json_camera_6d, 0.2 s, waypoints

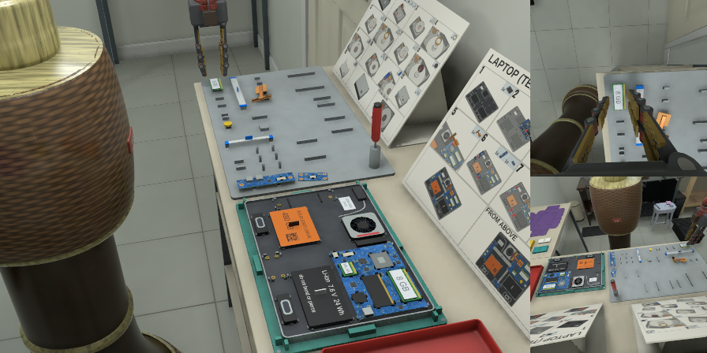R -135 -287 1545, 4 82 56, 98 -14 14, 38. Camera 1539, -5 -83 -56
{"arm": {"position": [-0.135, -0.287, 1.545], "rotation": [-0.193, -0.548, 0.814, 0.980, -0.143, 0.136], "gripper": 0.038}}

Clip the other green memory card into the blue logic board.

{"arm": {"position": [-0.134, -0.278, 1.552], "rotation": [-0.193, -0.548, 0.814, 0.980, -0.143, 0.136], "gripper": 0.038}}
